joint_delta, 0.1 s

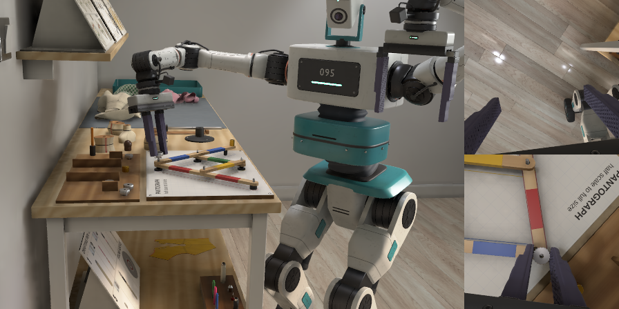R joints 101 62 -100 87 -72 82 -60, 499 -329 68, 2 26 -97, 100 -10 0, 25. L joints -33 125 54 89 119 -105 27, 426 370 273, 0 0 -100, 0 -100 0, 128. Torso joints 216. Base. Camera 1542 821 452, -74 -62 -24, -65 76 3

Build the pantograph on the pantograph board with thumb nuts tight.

R495503499506495490500475 B500500500
